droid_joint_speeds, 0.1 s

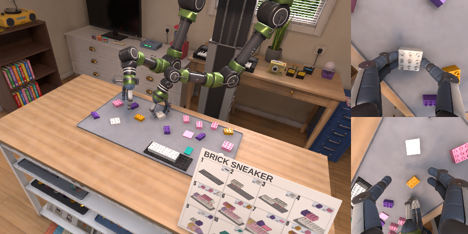R joints 16 16 104 34 -89 125, 590 -311 990, 16 -5 -99, -71 -70 -8, 77, tips 0 -48 145, 12 46 147, -12 46 147. L joints -47 20 83 -12 -67 -161, 470 -180 891, -2 2 -100, 87 -49 -3, 45, tips 0 32 146, 12 -30 147, -12 -30 147. Torso joints 667. Base. Camera 1371 286 1662, -73 -30 -61, -43 90 8

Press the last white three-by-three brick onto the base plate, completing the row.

[0.00, 0.00, 0.00, 0.00, 0.00, 0.00, 0.39, 0.000, 0.000, 0.000, 0.000, 0.000, 0.000, 0.000, 0.000, 0.000, 0.00, 0.00, 0.00, 0.00, 0.00, 0.00, 0.78, 0.000, -0.096, -0.040, 0.000, 0.077, -0.025, 0.000, 0.072, -0.025, 0.000, 0.000, 0.000, 0.00]
